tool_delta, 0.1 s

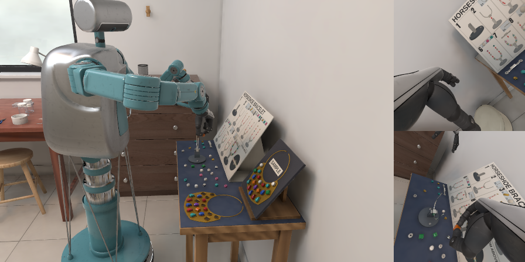R 34 433 1064, -4 100 -5, 59 7 81, 2, tips 18 33 107, 19 57 108, 6 44 63. L 1 423 1495, 0 100 0, -100 0 -8, 96, tips 15 12 123, 21 -106 124, 4 -106 125. Base. Camera 581, 1 36 93, 100 -2 0

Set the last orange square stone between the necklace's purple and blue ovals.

R476460503501503536498t500505497i501495497m500500500 L500500500500500500500
